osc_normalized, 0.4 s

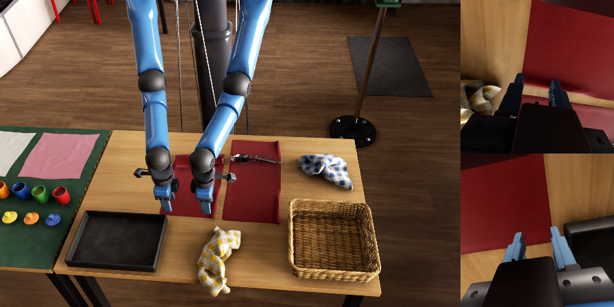R 634 -67 42, -1 0 -100, 100 0 -1, 42. L 634 69 43, 0 0 -100, -100 0 0, 42. Base. Camera 1457 268 1156, -69 -9 -72, -10 99 -3

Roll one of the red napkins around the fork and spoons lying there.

[0.001, 0.000, -0.050, 0.000, 0.000, 0.000, 0.11, 0.001, 0.000, -0.045, 0.000, 0.000, 0.000, 0.12, 0.000, 0.000, 0.000]
